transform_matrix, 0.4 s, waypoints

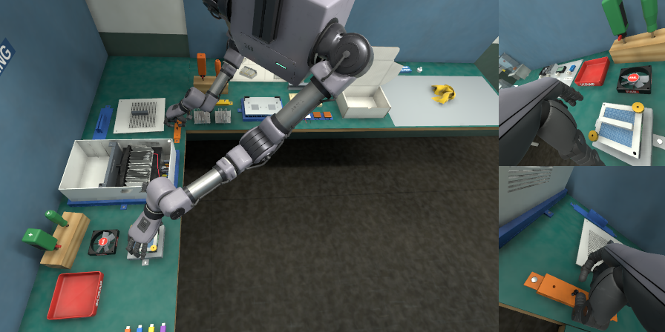R 175 -405 31, 1 0 -100, 57 -82 0, 8, tips 15 30 108, 22 63 110, 5 44 74, -11 40 66, -27 38 59. L 633 -22 150, 0 0 -100, -100 0 0, 96, tips 15 12 123, 26 -105 124, 5 -106 125, -16 -106 122, -40 -102 103. Base. Camera 680 378 1067, -46 -29 -84, -63 77 8
right matrix: 0.824 0.566 0.005 0.175 0.566 -0.824 -0.002 -0.405 0.003 0.004 -1.000 0.031; gripper: 0.008; thumb: 0.015 0.030 0.108; index: 0.022 0.063 0.110; middle: 0.005 0.044 0.074; ring: -0.011 0.040 0.066; little: -0.027 0.038 0.059
left matrix: 0.000 -1.000 0.000 0.633 -1.000 0.000 0.000 -0.022 0.000 0.000 -1.000 0.150; gripper: 0.096; thumb: 0.015 0.012 0.123; index: 0.026 -0.105 0.124; middle: 0.005 -0.106 0.125; ring: -0.016 -0.106 0.122; little: -0.040 -0.102 0.103
base: 0.000 0.000 0.000

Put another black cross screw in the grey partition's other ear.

right matrix: 0.824 0.567 -0.002 0.175 0.567 -0.824 0.002 -0.405 -0.001 -0.003 -1.000 0.019; gripper: 0.009; index: 0.023 0.063 0.110; ring: -0.011 0.040 0.065
